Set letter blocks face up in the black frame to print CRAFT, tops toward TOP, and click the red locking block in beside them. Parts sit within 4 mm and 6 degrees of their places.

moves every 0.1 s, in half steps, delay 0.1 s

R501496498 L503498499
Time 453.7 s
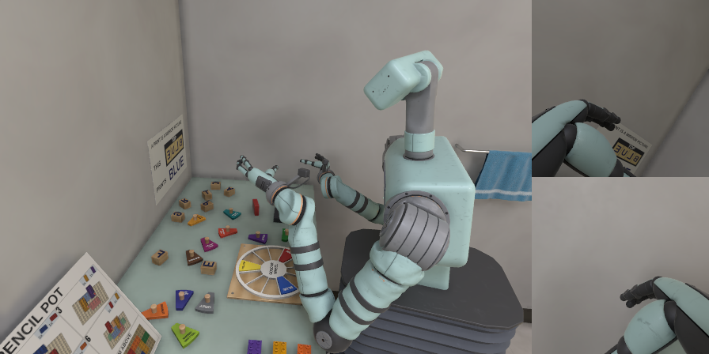C526 R547624552430488570570506571081t513490603i518589604m503590605e625663506 L496592462499496600597524502081t513510603i518411604m503411605e541661382

Rm500499500
R503498499i498500500m500484499 L501496498
Ri496500500m500463488
Ri496500500m501453468
Ri497500500m502464463
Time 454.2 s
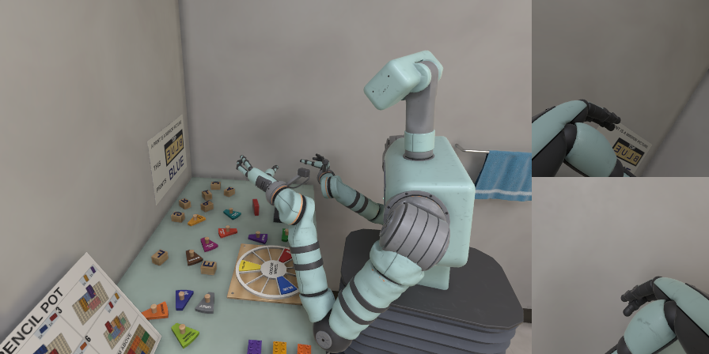C526 R547625552430488570570506571069t513490603i515589604m504554593e625663506 L496592462499496600597524502081t513510603i518411604m503411605e541661382

Rm501483472
hold
Rm500498494
Rm500500496
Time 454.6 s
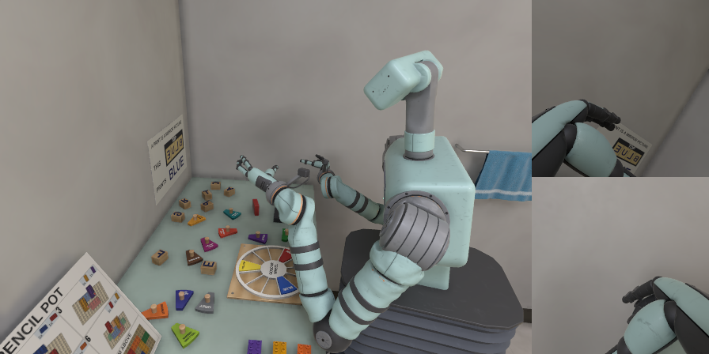C526 R547625552430488570570506571061t513489603i513589604m505537565e625663506 L496592462499496600597524502081t513510603i518411604m503411605e541661382

R501492498 L503492497e505496504
R503480499e497488488 L505480498e515486511
R503464497501500503500e498474480 L505464498501500503500e520470513
R503454497e497462481 L505454498e521458511
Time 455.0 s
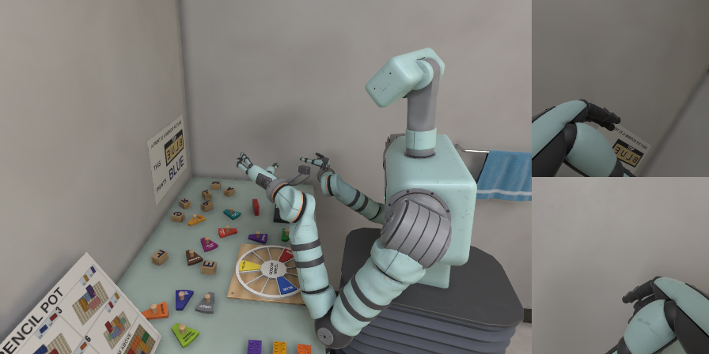C526 R547620552430487570570506571061t513489603i513589604m505537563e624661504 L497588462499496600597525502081t513510603i518411604m503411605e544658385

R503446497e495460482 L503446497e516452514
R503446499e493460486 L502446496e510450513
R501454498e496460489 L501454498e510454507
R501458498e498460490 L500460500e512456503
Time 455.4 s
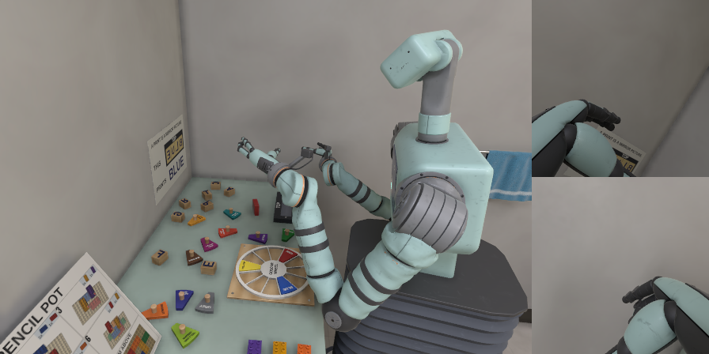C526 R547609552430487570570506571061t513489603i513589604m505537563e623652501 L497577461499496600597525502081t513510603i518411604m503411605e546647387

R501462498e501460492 L501462498e513458499
R501460498e500460491 L501460498e511456500
R501460498e500460491 L501460498e511456500
R501460498e500460491 L501460498e511456500
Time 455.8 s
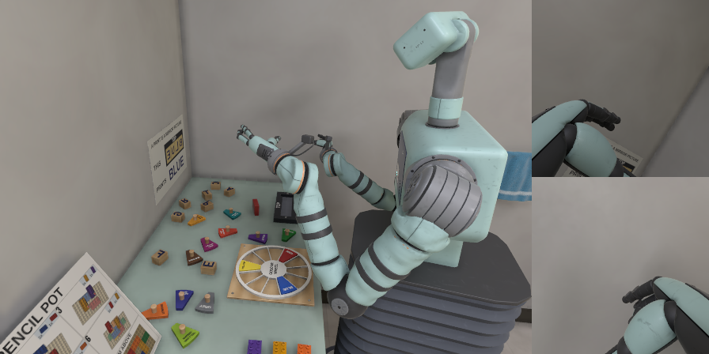C526 R547601552430487570570506571061t513489603i513589604m505537563e623643499 L497568461500496600597525502081t513510603i518411604m503411605e549637387

R503462499e500460489 L501462498e511458500
R502462501e500460489 L501462498e511458500
R500464500e500460489 L500466500e511458500
R501472498499500497500e506460487 L500474500499500497500e517462496
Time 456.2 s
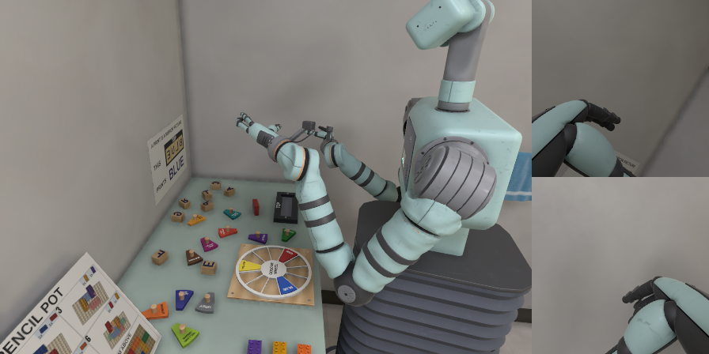C526 R547593553430487570570506571061t513489603i513589604m505537563e623634496 L497560462499496600597525502081t513510603i518411604m503411605e551628387

R501486498e504476486 L501486498e514478497
L501496498
hold
hold
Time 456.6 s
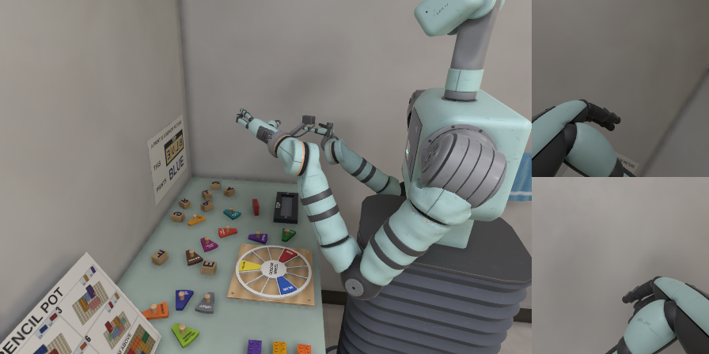C526 R547592552430488570570505571061t513489603i513589604m505537563e624631495 L496560462499496600597524501081t513510603i518411604m503411605e553625387

hold
hold
B500499502
B499498507
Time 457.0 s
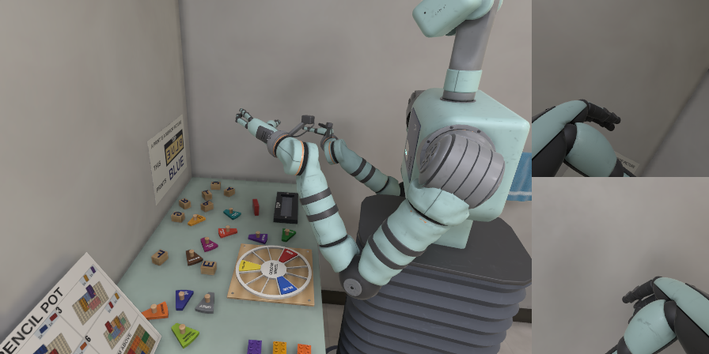C526 R546592552430488570570505571061t513489603i513589604m505537563e623631495 L496559461499496600597524502081t513510603i518411604m503411605e553625387

B498497513
B497495519
B496494525
B495492530
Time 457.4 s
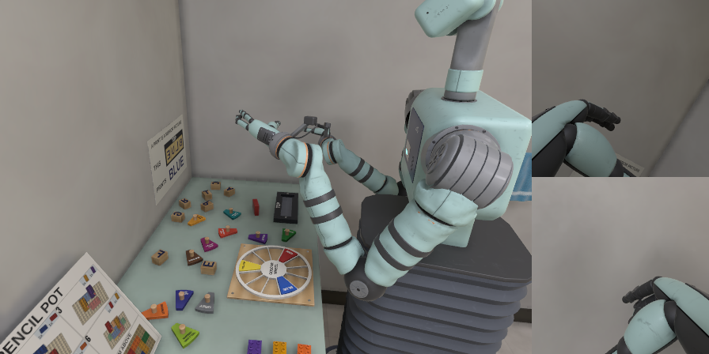C526 R540592550425488565565505576061t513489603i513589604m505537563e622631497 L496559456492496600597524508081t513510603i518411604m503411605e557625386

B494490536
B493489542
B493488547
B493486552
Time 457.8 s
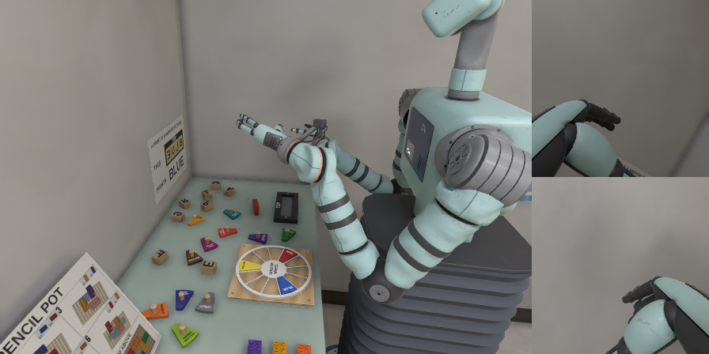C526 R531591545418488556556505583061t513489603i513589604m505537563e617631502 L498559447481496598595524519081t513510603i518411604m503411605e567625384

B492485556
B491484561
B490482565
B489481568
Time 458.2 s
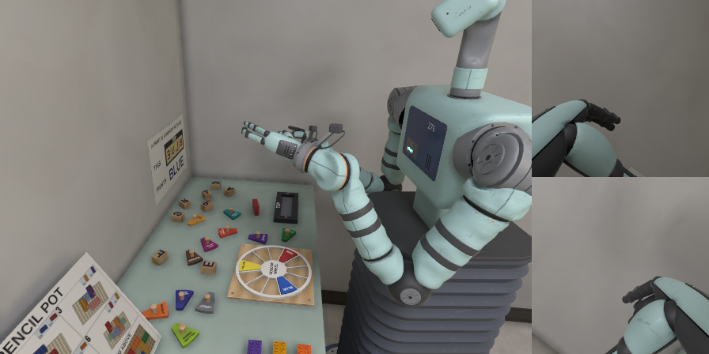C526 R516591535409488540540505592061t513489603i513589604m505537563e609631509 L502559432463496593590524537081t513510603i518411604m503411605e582625383

B489481572
B489480575
B489479578
B489478580
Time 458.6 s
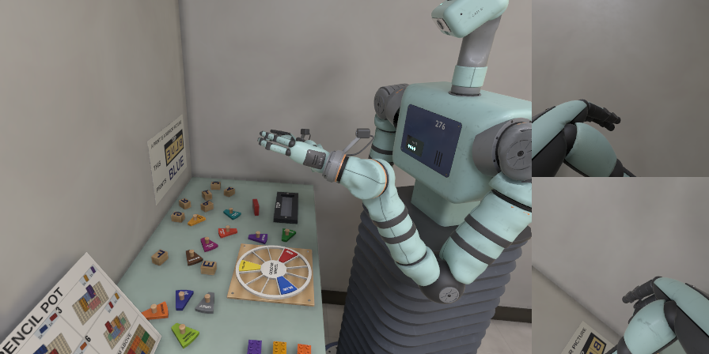C526 R501591519402488518518505598061t513489603i513589604m505537563e597631515 L511559416443496582579524556081t513510603i518411604m503411605e600625386

B489478581
B488478582
B488477584
B488477584
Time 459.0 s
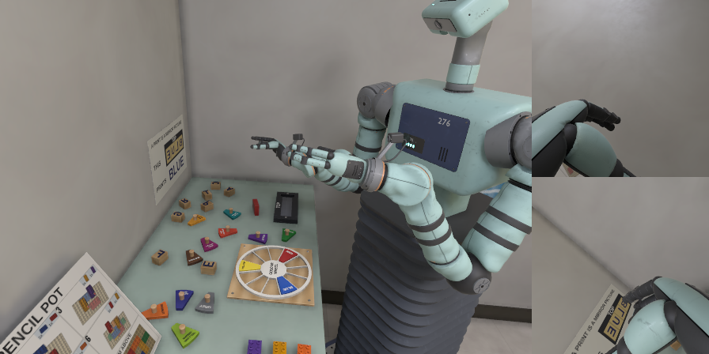C526 R489591498401488493492505600061t513489603i513589604m505537563e583631518 L525559400424496565562524574081t513510603i518411604m503411605e618625394

B488478583
B488478583
B488477583
B488478581
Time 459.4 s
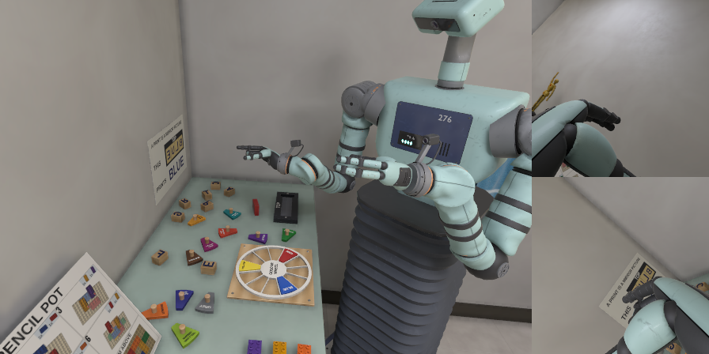C526 R483591474406488468467505594061t513489603i513589604m505537563e569631518 L543559389410496543541524588081t513510603i518411604m503411605e634625407

B489479578
B489479577
B489480574
B490481571
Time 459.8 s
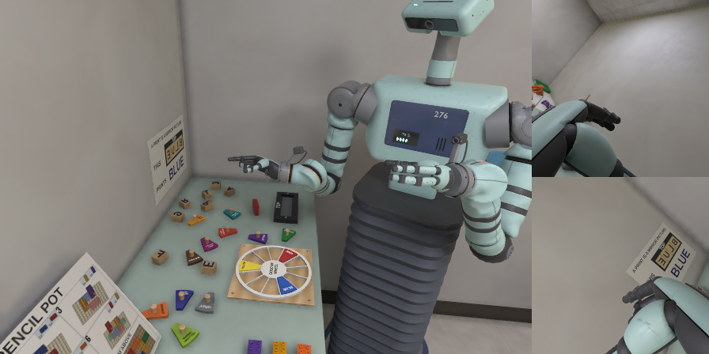C526 R483592452416488446446506584061t513489603i513589604m505537563e556631514 L561559383402496521519524595081t513510603i518411604m503411605e646625422

B490482567
B490483564
B491484559
B492485555
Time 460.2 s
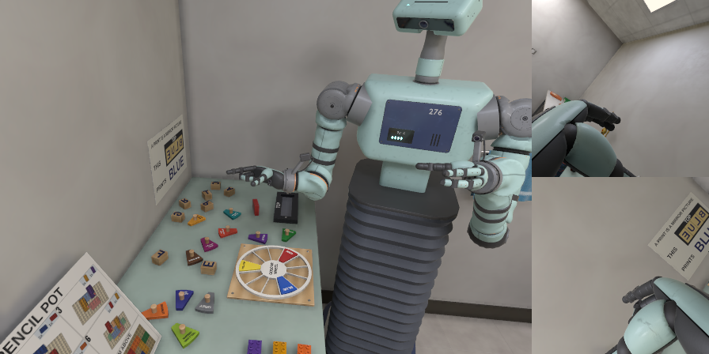C526 R487591433429488431430506571061t513489603i513589604m505537563e546631509 L577559381400496501500524597081t513510603i518411604m503411605e652625436

B493487550
B493488545
B494489540
B495491535
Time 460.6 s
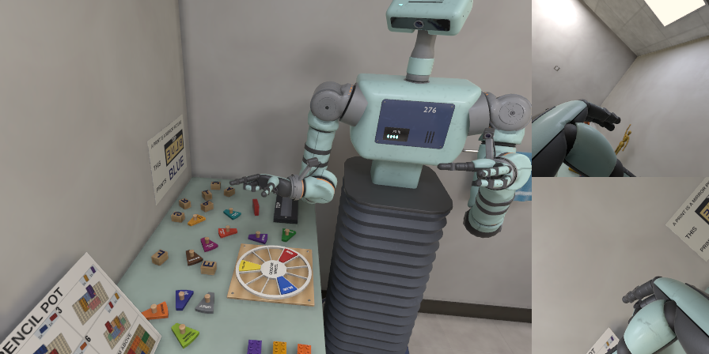C526 R492592421439488422421506561061t513489603i513589604m505537563e539631504 L588559382401496487486524596081t513510603i518411604m503411605e655625447

B495493529
B496494522
B497495517
B498497511
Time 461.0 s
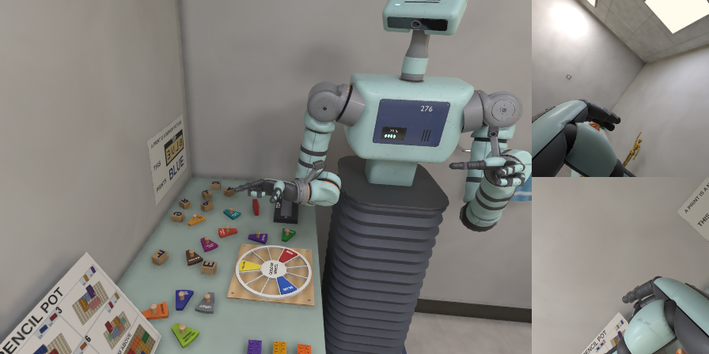C526 R495592415445488417416506555061t513489603i513589604m505537563e537631501 L594559383402496480479524595081t513510603i518411604m503411605e656625453

hold
hold
R502498505502500501500t500502500i500499500e493498506
R501502513t500507501i500494501e483498514
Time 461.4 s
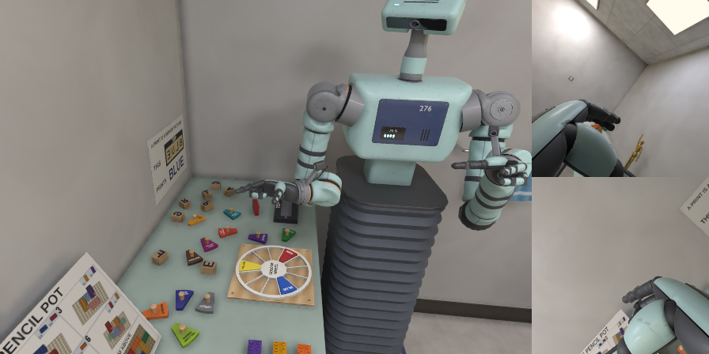C526 R495592414446489417416505554060t513490603i513588604m505537563e536631501 L595559383402496479479524595081t513510603i518411604m503411605e656625454

R495508531506502501500t500512501i500488501e474494530
R491514546512504503500t500508501i500492501e469490550
R489522565515506505500t500514502i500487502m501500499e480484570
R487528579520508504500t500502500i500497500
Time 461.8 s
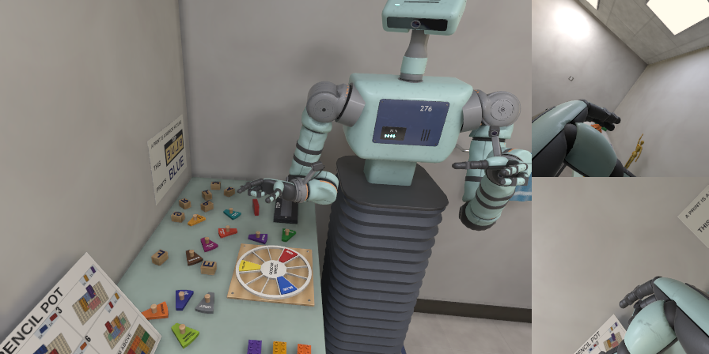C526 R493596424444494418417499556043t513501605i513577606m505537562e530629512 L594559383402496479479524595081t513510603i518411604m503411605e656625454

R486532588522508505500t500503500i500497500
R484534591524508506500
R483534593524510504500t500505500i500494500
R483534595523512503500t501521498i501478498m500500498
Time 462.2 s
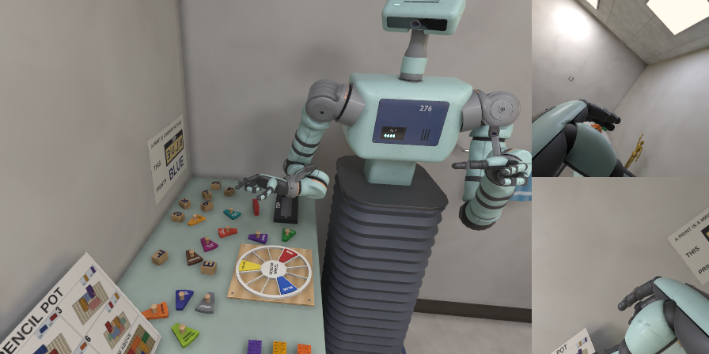C526 R490604444439507421421486560038t513505605i513573606m506537562e531621535 L595559383402496479479524595081t513510603i518411604m503411605e656625454

R481536594523512501500t500499500i499500500m500500501
R482536592522512501500t499495500i499507500
R480536590522514501500e505442570
R480536592522514499500t500495499e493438560
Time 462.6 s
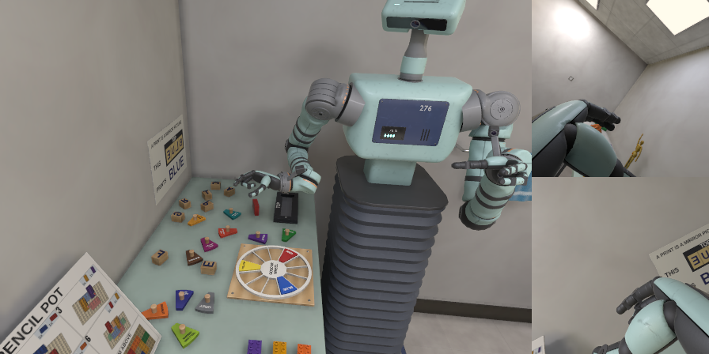C526 R485613465432519429427474563035t512507605i512572606m506537563e532608553 L595559383402496479479524595081t513510603i518411604m503411605e656625454

R478536591519514497500
R476536590518514495500
R475536587516514494500
R473536586515514491500
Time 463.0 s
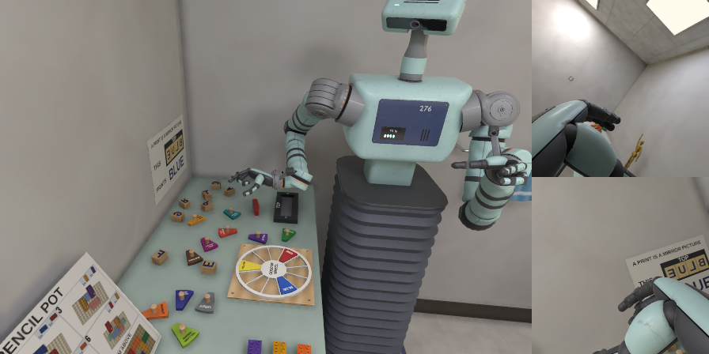C526 R479622485427530439432467566038t513505604i512573606m506537563e531594564 L595559384402496479479524595081t513510603i518411604m503411605e656625453

R471536588514514489500
R471534586512514488500
R474530574507514488500
R477526558505510489500e428448499
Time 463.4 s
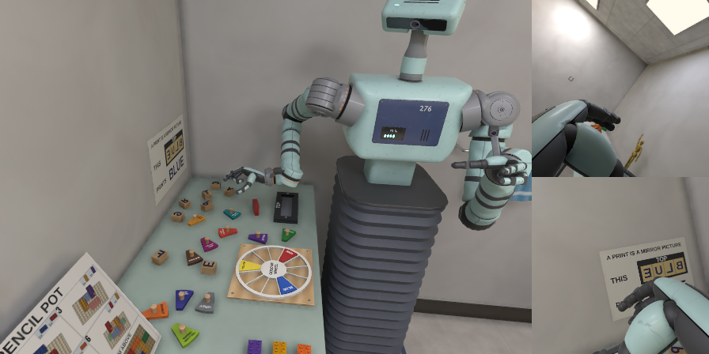C526 R473631504424541449436468569038t513505604i512573606m506537563e529582570 L595559384402496479479524595081t513510603i518411604m503411605e656625454

R479524552503508488500e363430473
R473528562504510486500e339422443
R463532575504514482500e357424427
R458534582503514479500e392436427
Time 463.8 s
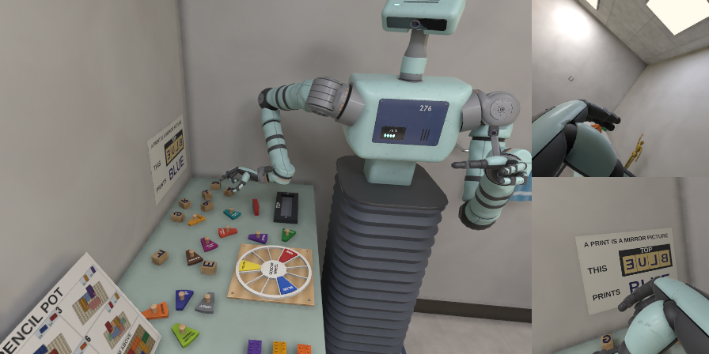C526 R466638518426550455437473573038t513505604i512573606m506537563e498566560 L594559384402496479479524595081t513510603i518411604m503411605e656625454

R459534585503514479500e420450432
R461534585501514477500e438464436
R461534585500514476500e452472444
R458540586500512476500e463486451
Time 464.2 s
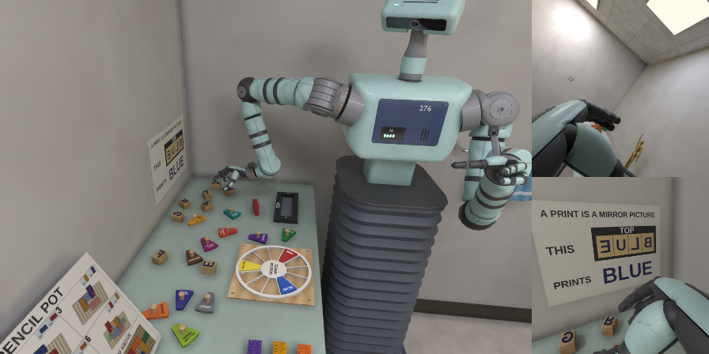C526 R457646538431561461440483579038t513505604i512573606m506537563e485557547 L595559383402496479479524595081t513510603i518411604m503411605e656625454

R456544586498512475500e472498459
R458546580498512475500e481510470
R463546575499510478500e484522476
R470542563497508481500e488526482
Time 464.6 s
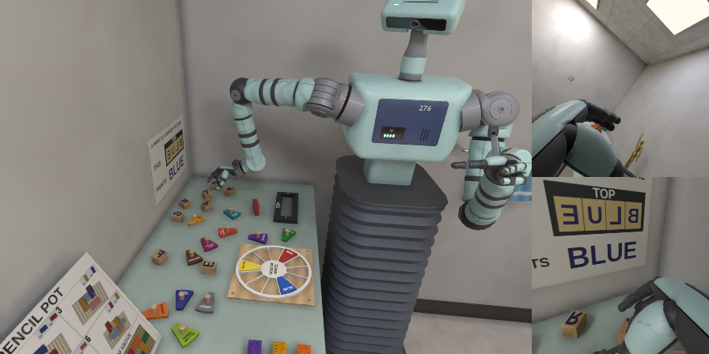C526 R447657556440571464444494583038t513505604i512573606m506537563e480559540 L594559383402496479479524595081t513510603i518411604m503411605e656625454

R477536549498506484500e498526490 Le497502497
R486524531500504489500
R494512515501504494500
R499506508
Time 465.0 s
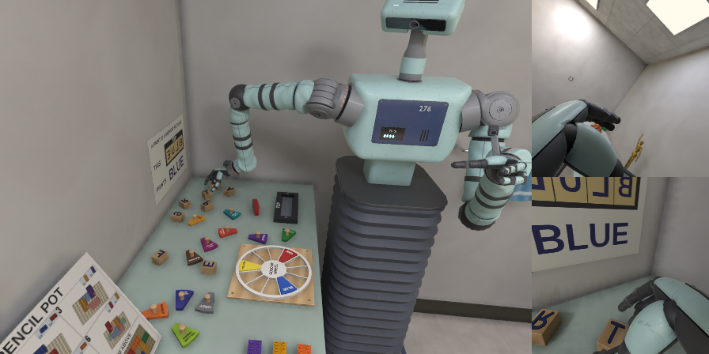C526 R443664564444575465447500585038t513505604i512573606m506537563e481563539 L594559384402496479479524595081t513510603i518411604m503411605e656625453

R501500503501500498500
hold
hold
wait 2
R503494497
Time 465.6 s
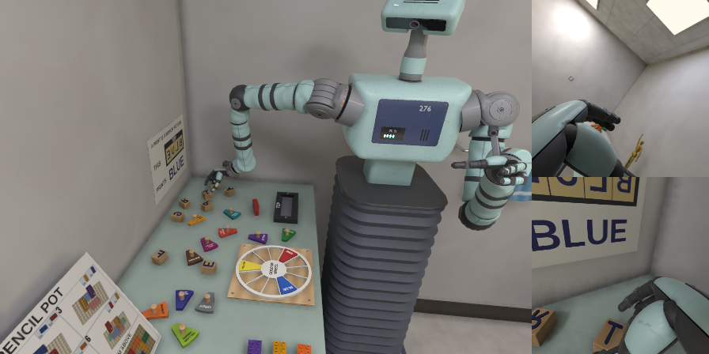C526 R443664564445576466447500585038t513505604i512573606m506537563e481563540 L594559384402496479479524595081t513510603i518411604m503411605e656625453

hold
hold
R501496498
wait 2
R504500502
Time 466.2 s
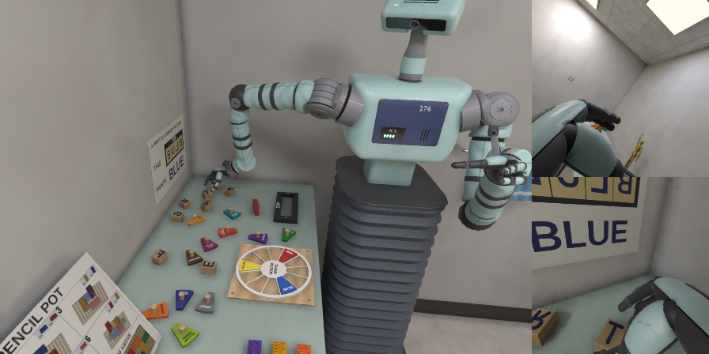C526 R443664564445576466447500585038t513505604i512573606m506537563e480563539 L594559384402496479479524595081t513510603i518411604m503411605e656625453

R502506505
R501516512500502500500
R499524517500504500500t500503500
R495528511t500504500i500497499
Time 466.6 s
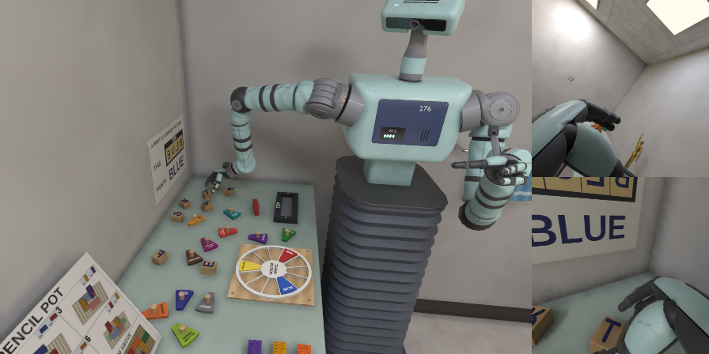C526 R443668566445576466448500585038t513505604i512573606m506537563e482567541 L594559384402496479479524595081t513510603i518411604m503411605e656625453

R488526501500504500500t500506500
R487518494t500506501i500496500
R492510494t500505500i500494500
R496502494t500504500
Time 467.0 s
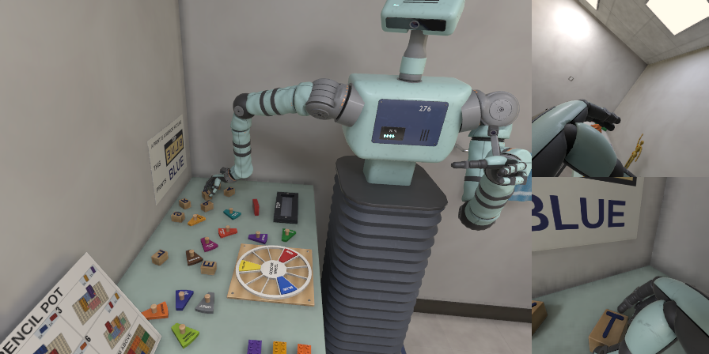C526 R441673566444576467449500586029t513511605i512569605m506537563e484571542 L594559384402496479479524595081t513510603i518411604m503411605e656625453

Rt500503500i500495500
Rt499503500i500495500
R502498501t500501500i501499500
Rt500507499i501493499m500500498
Rt501514498i502487498m500500497
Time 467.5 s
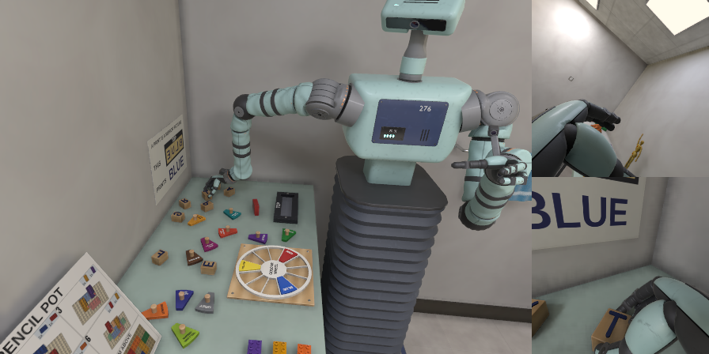C526 R441673566444576467450500586024t513514604i513564605m506537562e484572542 L595559384402496479479524595081t513510603i518411604m503411605e656625453

Rt501516497i501484497
R502492501m500500497
R503484499t501517497i501483497m500500497
R503472497
R503460497m500500497
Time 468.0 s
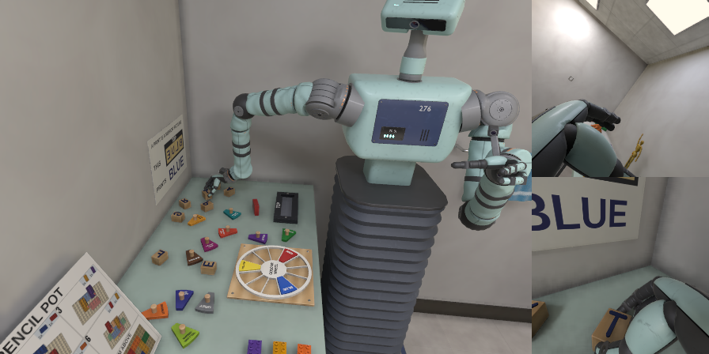C526 R441671566444576467450500586023t513514604i512563605m506537558e483569541 L594559384402496479479524595081t513510603i518411604m503411605e656625453

R512448492500496500500
R522444484499492502500
R537448470501486503500m500500498e481464474
R550458461502480501500e483476473
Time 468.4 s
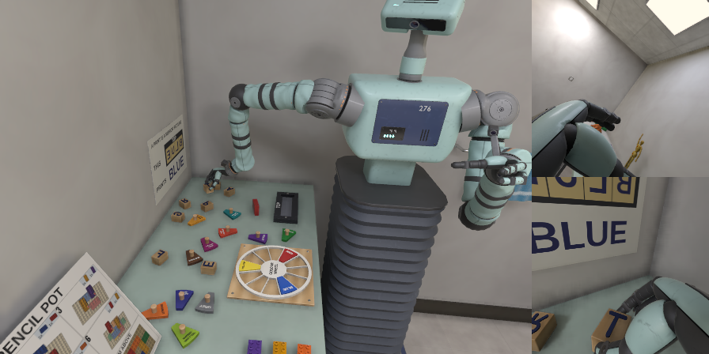C526 R444660563445576465446500584023t513514605i512563605m506537556e479559537 L594559384402496479479524595081t513510603i518411604m503411605e656625454

R563472451502476501500e491488485
R573482447501474503500m500501498
R579490445501472503500
R582498446501470503500
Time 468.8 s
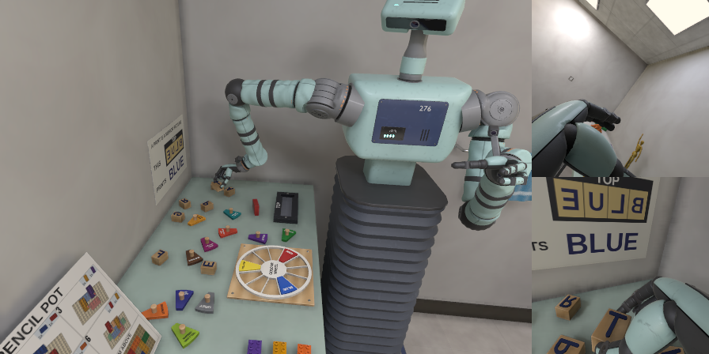C526 R459655552451576457432498573024t513514605i512563605m506538553e478558536 L594559383402496479479524595081t513510603i518411604m503411605e656625454

R585500450501470503500
R586498453501470503500
R588498458500470504500e522532529
R590500465500470504500e520536524
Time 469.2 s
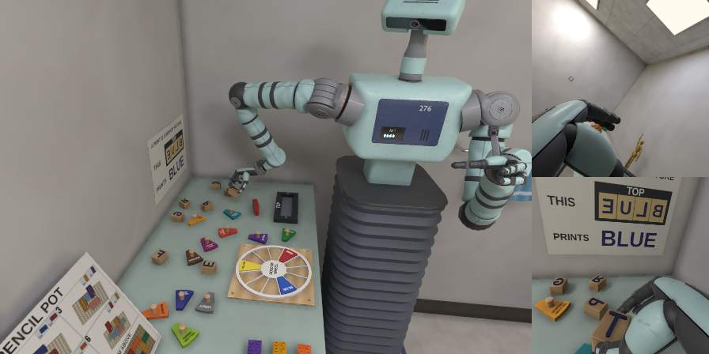C526 R477655541460576449418495557024t513514605i512563605m506538553e482564542 L594559384402496479479524595081t513510603i518411604m503411605e656625454

R593500471501468503500
R596502474501468503500
R597506479501470503500
R597510483499470502500
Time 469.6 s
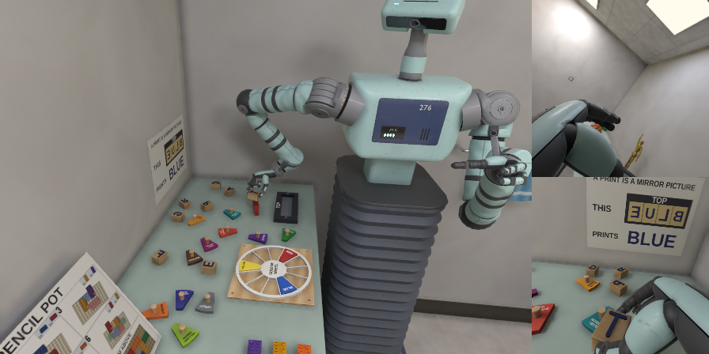C526 R498656535471576442407492537024t513514605i512563605m506538553e490571550 L594559384402496479479524595081t513510603i518411604m503411605e656625454

R594516484498472504500
R589522486501472503500
R576522490501476503500
R560520491499482502500
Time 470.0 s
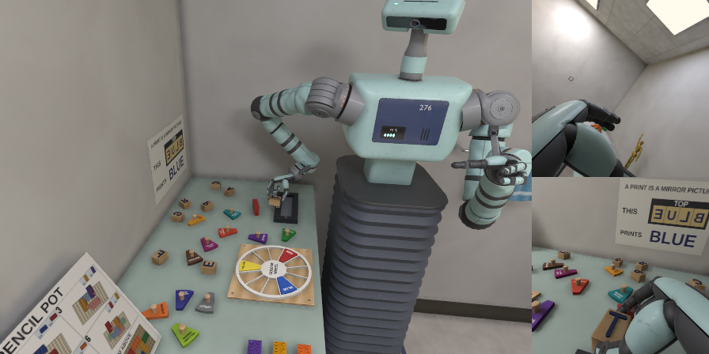C526 R517660532481576438402490517024t513514605i512563605m506538553e503579559 L595559384402496479479524595081t513510603i518411604m503411605e656625454

R538514493500488500500
R521508496
R510504498
R503500497500498500500
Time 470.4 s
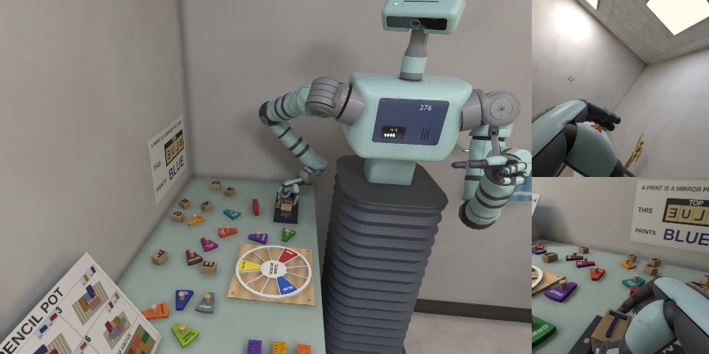C526 R525664531485576436401489510024t513514605i512563605m506538553e507582560 L595559384402496479479524595081t513510603i518411604m503411605e656625454

hold
hold
R497502497503498499500
R495508491
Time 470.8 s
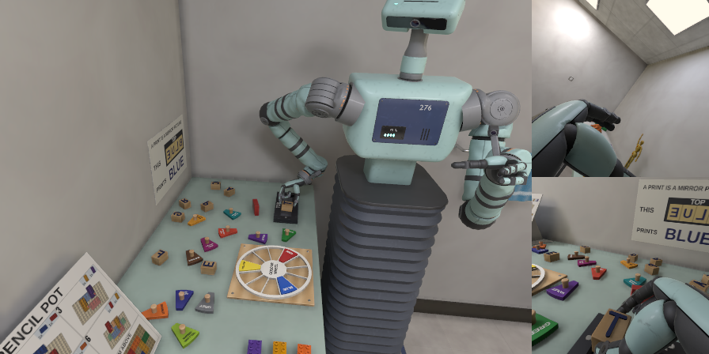C526 R525664531486576436401489509024t513514605i512563605m506538553e506582559 L595559384402496479479524595081t513510603i518411604m503411605e656625454

R497512492502498501500t500517496
R500512496
R503508499
R505504498
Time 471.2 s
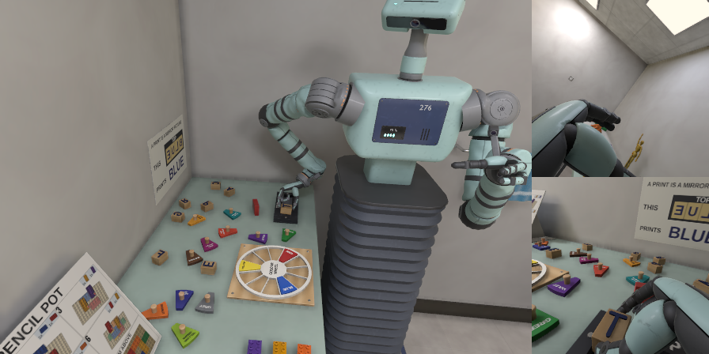C526 R524667529487576437401489508024t512515604i512563605m506538553e506584558 L594559384402496479479524595081t513510603i518411604m503411605e656625454

R505502498501500498500
R503504499501500494500
R499506497499500488500
R497508497499500487500
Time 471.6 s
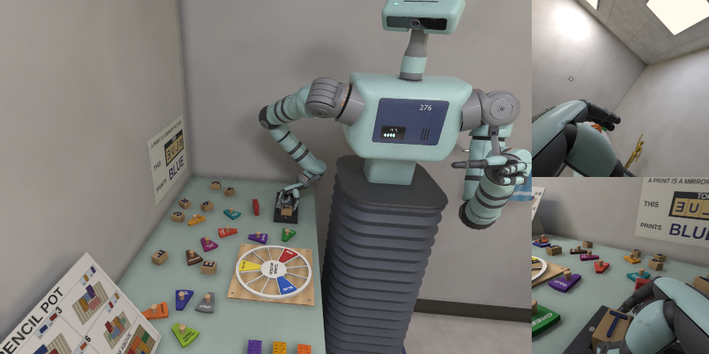C526 R524669529489577437401492508023t512515604i512564606m506538553e505585557 L595559384402496479479524595081t513510603i518411604m503411605e656625454

R497508497500500489500
R498506495499500493500
R500504496
hold
